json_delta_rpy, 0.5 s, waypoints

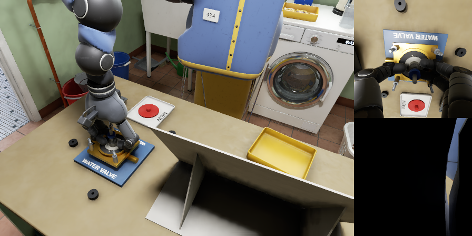R 723 -156 51, -1 0 -100, -13 -99 0, 28, tips 0 -26 159, 15 24 160, -15 24 160. Camera 1090 161 552, -71 -25 -66, -36 93 3

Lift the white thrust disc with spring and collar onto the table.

{"arm": {"position": {"x": 0.0, "y": -0.1, "z": 0.1}, "grip": 0.02, "thumb": {"thumb_x": 0.0, "thumb_y": 6.1, "thumb_z": -2.5}, "index": {"index_x": 0.0, "index_y": -9.1, "index_z": -1.5}, "middle": {"middle_x": 0.0, "middle_y": -9.0, "middle_z": -1.6}}}
